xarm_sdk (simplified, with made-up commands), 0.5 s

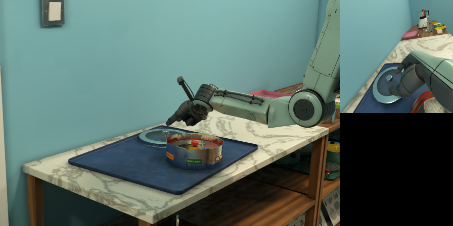R 728 -42 101, 77 15 -62, 19 -98 0, 27, tips 19 24 148, 19 88 150, 8 53 88, -13 48 80. Base. Camera -486 1218 566, 68 -69 -24, -71 -71 3
arm.set_servo_cartesian([728.1, -42.0, 100.5, -179.8, -51.4, 10.9])
arm.set_gripper_position(202)
arm.move_thumb(19.4, 24.0, 148.5)
arm.move_index(19.2, 87.8, 150.4)
arm.move_middle(8.0, 53.2, 88.5)
arm.move_ring(-13.4, 48.3, 79.7)
base.move(0.0, 0.0, 0.0)

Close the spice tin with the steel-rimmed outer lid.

arm.set_servo_cartesian([795.9, -69.5, 86.9, -180.3, -52.9, 17.0])
arm.set_gripper_position(197)
arm.move_thumb(19.1, 23.8, 148.5)
arm.move_index(19.1, 87.3, 150.4)
arm.move_middle(8.1, 52.2, 89.8)
arm.move_ring(-13.4, 48.2, 79.1)
base.move(0.1, 0.0, 0.0)
